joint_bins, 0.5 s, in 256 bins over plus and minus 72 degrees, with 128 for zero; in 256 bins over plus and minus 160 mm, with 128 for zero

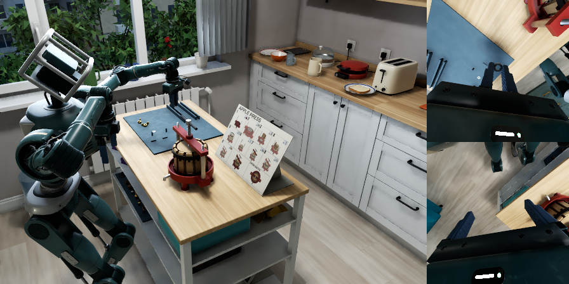R joints 127 48 -82 131 -48 99 -92, 248 -151 359, -1 0 -100, -1 100 0, 110. L joints 111 79 -95 96 -85 105 -16, 406 462 275, 0 1 -100, -56 -83 -1, 18. Torso joints 379. Base. Camera 631 -1225 1000, -1 87 -49, 100 1 -1

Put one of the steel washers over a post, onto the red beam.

128 128 128 128 128 128 128 255 127 99 136 124 137 131 149 0 128 128 128 128
